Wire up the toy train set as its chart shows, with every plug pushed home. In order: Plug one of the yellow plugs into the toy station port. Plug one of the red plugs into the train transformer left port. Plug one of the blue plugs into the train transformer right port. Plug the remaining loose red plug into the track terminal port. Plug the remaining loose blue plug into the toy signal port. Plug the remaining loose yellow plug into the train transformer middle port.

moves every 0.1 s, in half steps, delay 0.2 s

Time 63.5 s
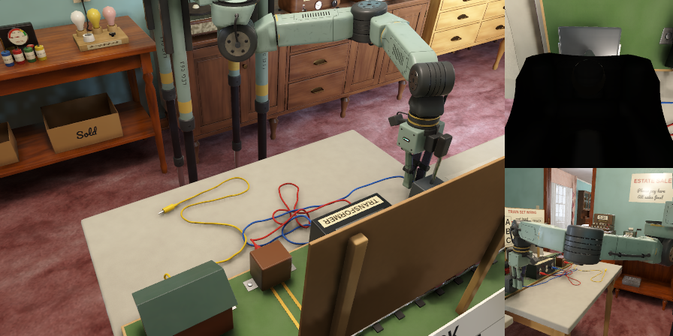C537 R594648432505600492413501451011e580586526

R496500505
hold
hold
R497498502501502502512
hold
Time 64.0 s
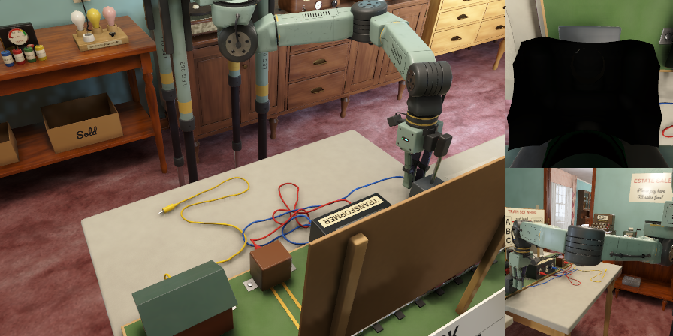C537 R594648432506599491413501451011e580586527

hold
hold
hold
hold
hold
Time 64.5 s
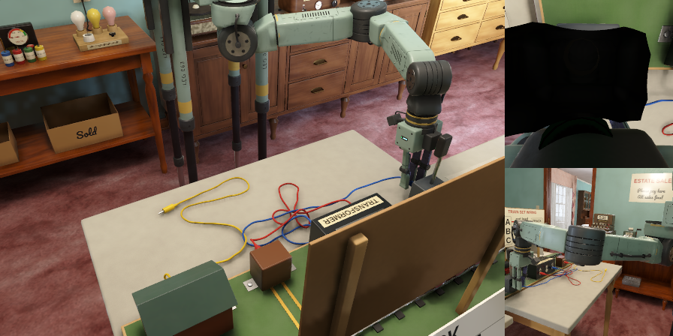C537 R594648432506599491413500451023e580586527

hold
R493480504500500500515
R481460508497504499500
R448456506494514495500
R412464499489524488500
R385474491487532485500
R373484487487536485500
